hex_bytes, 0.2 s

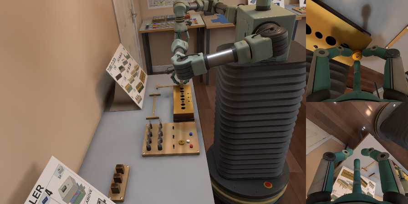R 135 533 1534, 0 100 0, 11 0 -99, 25, tips 0 -20 146, 18 10 146, -18 10 147. L 97 675 1205, 0 100 -1, -83 0 55, 29, tips 0 22 132, 20 -11 132, -19 -11 132. Base. Camera 732, -6 54 84, 99 11 0

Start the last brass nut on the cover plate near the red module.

800800800800800800D398008008008008008008008008008DA78D77A8068037C8CBE800800800800800800800800800800800800
